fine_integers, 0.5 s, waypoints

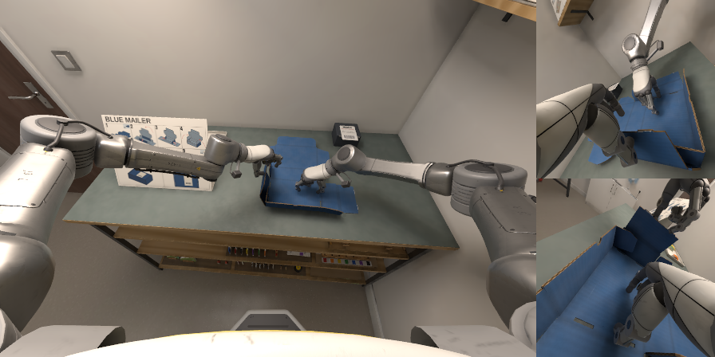R 625 -174 15, 0 1 -100, 19 98 1, 42, tips 12 11 130, 16 91 132, 7 47 80, -11 44 71. L 639 -8 132, 13 -26 -96, -42 86 -29, 27, tips 15 -20 122, 16 -81 123, 7 -47 80, -11 -43 71. Base. Head 0 50. Camera 128 -1 702, 64 0 -77, 0 -100 0
62487,-17431,1499,3074,31254,96,4205,1249,1104,12984,1623,9139,13174,673,4717,8017,-1082,4380,7128,63880,-789,13212,-6791,29609,-4430,2748,1479,-2049,12175,1644,-8148,12349,670,-4685,7984,-1097,-4341,7145,0,0,0,-1,8797

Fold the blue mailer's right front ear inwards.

62287,-17416,-44,3025,31296,-140,4765,1147,897,13193,1636,9813,13243,654,4758,8003,-1099,4318,7072,64923,6870,14175,-4763,29861,-5831,2752,1478,-2044,12275,1664,-8139,12339,672,-4659,7965,-1095,-4341,7153,4,-3,-7,3,8796
